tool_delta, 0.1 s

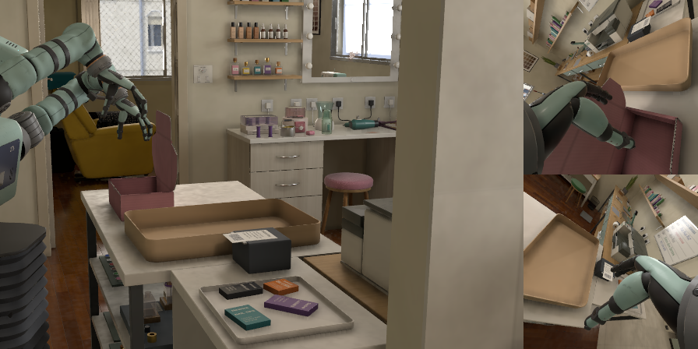R -341 211 1775, 0 100 0, 100 0 -3, 81, tips 13 -10 103, 18 89 104, 3 90 105. L -382 320 2125, 1 100 0, -96 1 28, 75, tips 13 4 104, 18 -83 105, 3 -84 105. Base. Camera 567, 0 20 98, 100 -1 0

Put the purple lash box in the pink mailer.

R500500500 L496505535500501510501t500500500i500500500m500501500 B500500500
